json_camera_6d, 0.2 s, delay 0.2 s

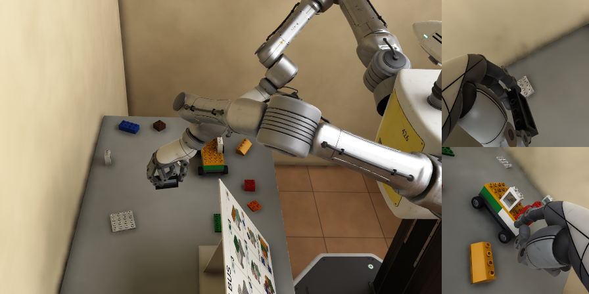R 76 -62 1600, -19 75 63, -85 19 -49, 0, tips 27 86 102, 31 119 131, 5 43 70, -11 41 63. L -143 87 1320, -6 75 66, 96 -13 24, 47, tips 14 -20 134, 27 -93 135, 7 -74 134, -11 -47 60. Base. Camera 1076, 6 -75 -66
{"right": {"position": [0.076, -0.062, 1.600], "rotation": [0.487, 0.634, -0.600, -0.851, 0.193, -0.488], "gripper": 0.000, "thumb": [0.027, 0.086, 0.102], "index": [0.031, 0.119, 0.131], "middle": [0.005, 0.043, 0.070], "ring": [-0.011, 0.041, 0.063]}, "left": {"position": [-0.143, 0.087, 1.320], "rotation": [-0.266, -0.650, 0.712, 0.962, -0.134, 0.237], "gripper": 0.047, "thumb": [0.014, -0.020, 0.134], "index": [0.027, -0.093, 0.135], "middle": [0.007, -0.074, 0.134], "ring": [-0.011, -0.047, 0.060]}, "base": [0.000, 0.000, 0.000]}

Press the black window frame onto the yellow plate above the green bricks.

{"right": {"position": [0.076, -0.062, 1.601], "rotation": [0.488, 0.634, -0.600, -0.851, 0.193, -0.488], "gripper": 0.000, "thumb": [0.027, 0.086, 0.102], "index": [0.031, 0.119, 0.131], "middle": [0.005, 0.043, 0.069], "ring": [-0.011, 0.041, 0.064]}, "left": {"position": [-0.079, 0.028, 1.369], "rotation": [-0.204, -0.657, 0.726, 0.977, -0.097, 0.187], "gripper": 0.032, "thumb": [0.015, -0.049, 0.126], "index": [0.023, -0.064, 0.130], "middle": [0.008, -0.075, 0.134], "ring": [-0.011, -0.047, 0.060]}, "base": [0.000, 0.000, 0.000]}
